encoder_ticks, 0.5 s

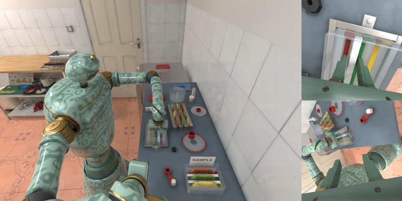R joints 106 65 -69 76 -95 130 -20, 483 -349 307, -2 71 -71, 0 -71 -71, 46. L joints 101 18 -103 96 -117 94 -30, 467 41 32, 0 1 -100, -99 -17 0, 23. Torso joints 295. Base. Camera 574 -596 790, -18 78 -59, 98 20 -4
3255,2789,1264,2911,968,3528,1816,46,3201,2249,880,3146,711,3117,1708,23,295,0,0,2048

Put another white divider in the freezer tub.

3254,2788,1264,2911,968,3527,1817,46,3299,2279,923,3172,773,3203,1689,32,295,0,0,2048
